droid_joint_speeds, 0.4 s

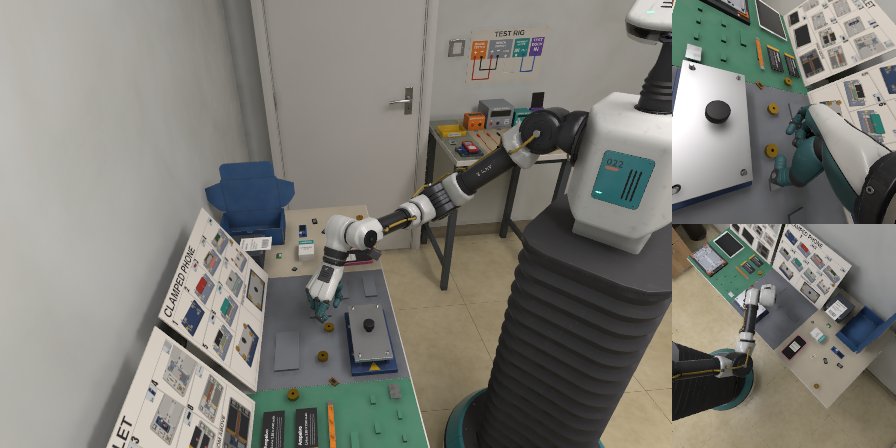R joints 10 42 89 52 -64 -17, 481 -449 59, -1 0 -100, 97 26 -1, 22, tips 16 21 106, 17 72 107, 6 44 74, -10 40 66, -21 39 59. Torso joints 440. Base. Camera 991 143 839, -57 -62 -54, -71 70 -4

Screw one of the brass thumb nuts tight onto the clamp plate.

[0.05, -0.02, -0.15, 0.11, 0.03, -0.24, 0.76, 0.000, -0.006, 0.002, 0.000, 0.011, 0.005, 0.000, 0.000, 0.004, 0.000, -0.001, 0.005, 0.000, 0.000, 0.004, 0.000, 0.000, 0.000, 0.000]
